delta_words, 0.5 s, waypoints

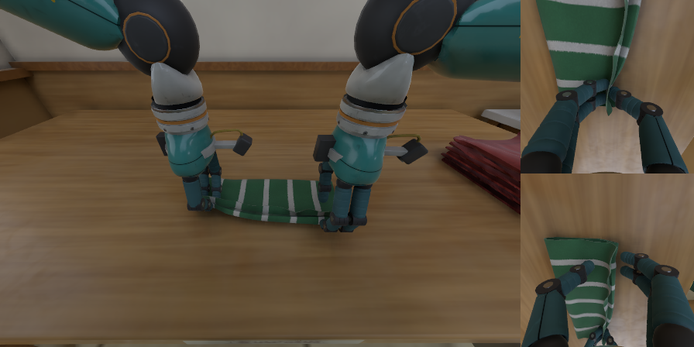R 114 227 196, -1 100 5, -1 5 -100, 37, tips 0 -27 145, 12 26 147, -12 27 147. L -94 234 222, 1 100 5, -4 5 -100, 0, tips 0 9 145, 12 -5 147, -12 -5 145. Base. Head 0 38. Camera 1058, 0 62 79, 100 0 0

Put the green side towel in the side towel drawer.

R left 1 down 17 away 2 tipaway 0 close 1t500499500i500500500m500500500 L right 0t500474484i500521489m500518490 B500500500
